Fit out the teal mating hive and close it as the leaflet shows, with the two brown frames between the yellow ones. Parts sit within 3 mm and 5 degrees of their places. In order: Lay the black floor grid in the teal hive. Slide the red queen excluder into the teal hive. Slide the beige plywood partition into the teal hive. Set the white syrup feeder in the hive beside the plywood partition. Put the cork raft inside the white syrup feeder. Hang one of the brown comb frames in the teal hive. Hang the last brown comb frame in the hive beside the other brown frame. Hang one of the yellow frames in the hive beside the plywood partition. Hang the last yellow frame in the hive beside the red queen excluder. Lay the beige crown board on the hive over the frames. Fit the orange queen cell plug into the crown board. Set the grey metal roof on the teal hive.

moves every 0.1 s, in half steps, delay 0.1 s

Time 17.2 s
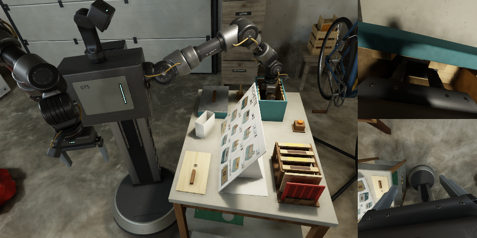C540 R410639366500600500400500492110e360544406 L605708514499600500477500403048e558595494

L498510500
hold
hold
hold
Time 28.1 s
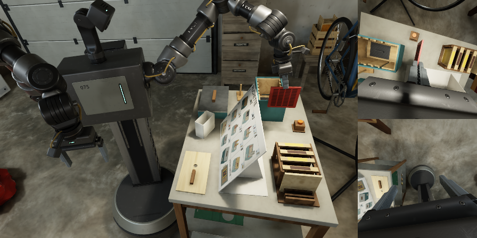C540 R410639366500600500400500492110e360544406 L600648461524597495480499402002e535560501

L514498621
L514500621
L514500621
L514500623
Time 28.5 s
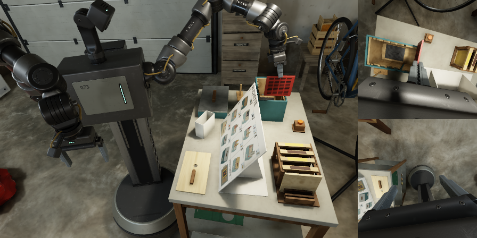C540 R410639366500600500400500492110e360544406 L603648485524597494479499402002e529561512

L514498621
L514498621
L514498621
L514502613
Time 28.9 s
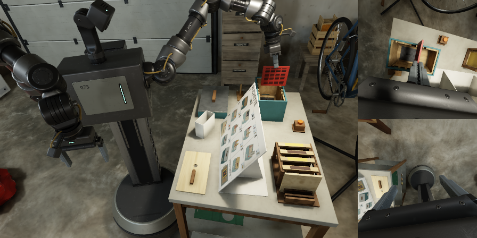C540 R410639366500600500400500492110e360544406 L606648508524597494479499402002e526564519

L513506601
L510512580
L507518550502500500500
L501518524
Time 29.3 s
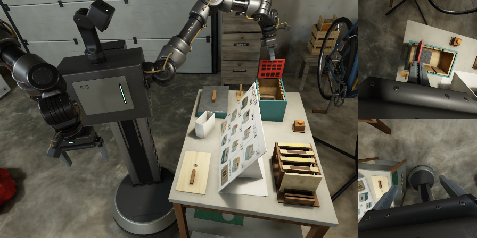C540 R410639366500600500400500492110e360544406 L608649528524597494479499402002e527568522

hold
hold
hold
hold
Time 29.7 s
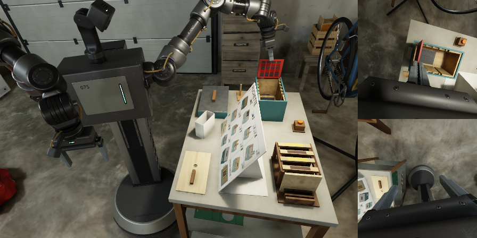C540 R410639366500600500400500492110e360544406 L609651531524597495479500402002e528570523

L500500500
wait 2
L500498500500500502500
L502498500500500504500
L502498502500498504500
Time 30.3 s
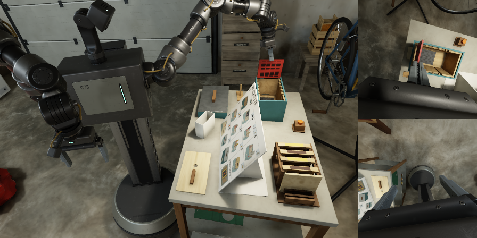C540 R410639366500600500400500492110e360544406 L609651531523597495479500402002e528570523

L502500502500498504500
hold
hold
hold
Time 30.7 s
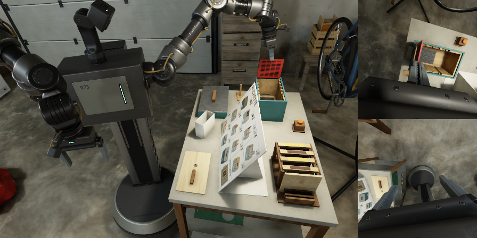C540 R410639366500600500400500492110e360544406 L609652532521598495479500402002e530570521

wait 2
L500504500
L498510500
L498516500
L498516502
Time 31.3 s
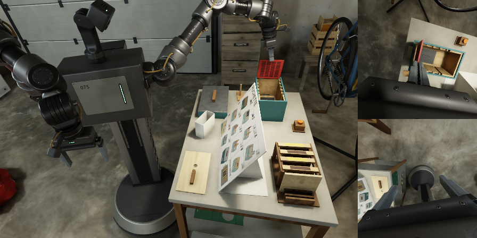C540 R410639366500600500400500492110e360544406 L609653532521598495479499402002e530570521

L500514502
L498514500
hold
hold
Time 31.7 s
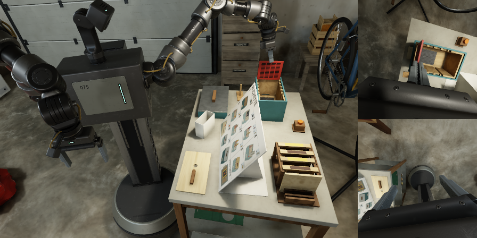C540 R410639366500600500400500492110e360544406 L609654532522597495480500402003e530572523

hold
hold
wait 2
L502502500
L502496500
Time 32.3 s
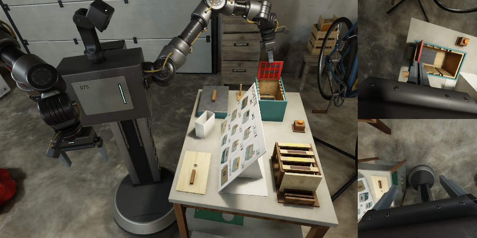C540 R410639366500600500400500492110e360544406 L609654532522597495480500402002e530572523

L500496500
L498500500
L496506500
L496510500
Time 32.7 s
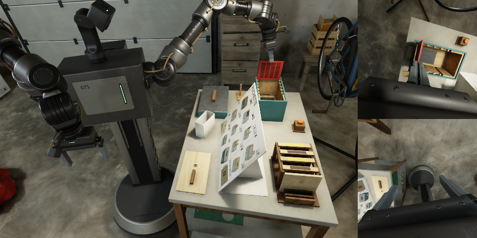C540 R410639366500600500400500492110e360544406 L609654532521598495479500402002e530571522

L498512500
hold
hold
hold
hold
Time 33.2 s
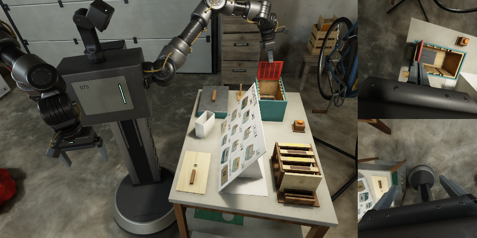C540 R410639366500600500400500492110e360544406 L609654532522597495479500402002e529571523

L500502500
L500496500
hold
L498498500
L496504500
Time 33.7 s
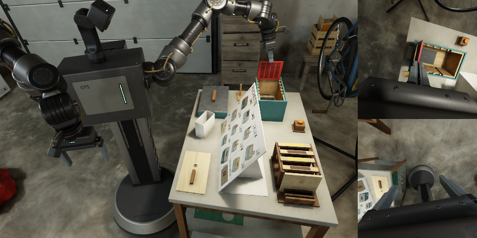C540 R410639366500600500400500492110e360544406 L609654532521598495479499402002e530571522

L496510500
hold
hold
L500510500
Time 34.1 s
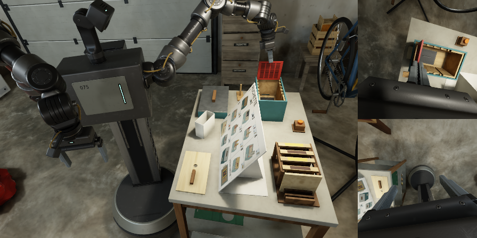C540 R410639366500600500400500492110e360544406 L608654532522597495479500402002e529571523

hold
hold
L500502500
L500494500
hold
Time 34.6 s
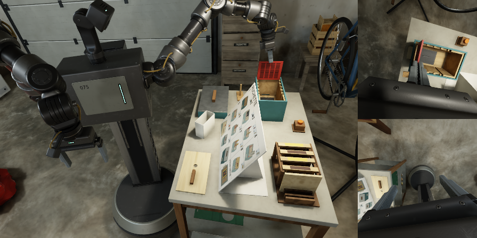C540 R410639366500600500400500492110e360544406 L608654532522597495479500402002e529571523

L498498500
L496506500
L496510500
hold
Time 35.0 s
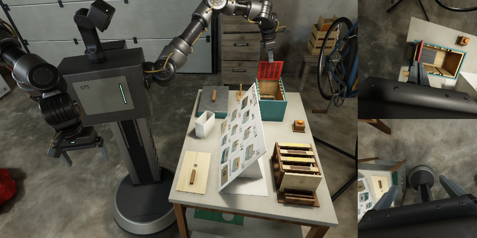C540 R410639366500600500400500492110e360544406 L609654532521598495479500402002e530571522

hold
hold
hold
hold
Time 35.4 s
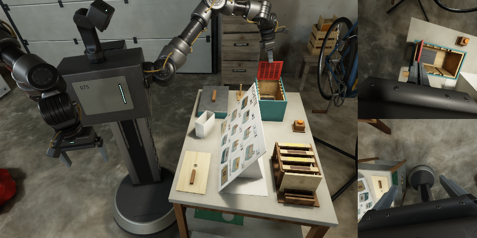C540 R410639366500600500400500492110e360544406 L608654532522597495479500402002e529571523

L500500500
L500492500
L500490500498500504500
L500490498496500502500
L500500498
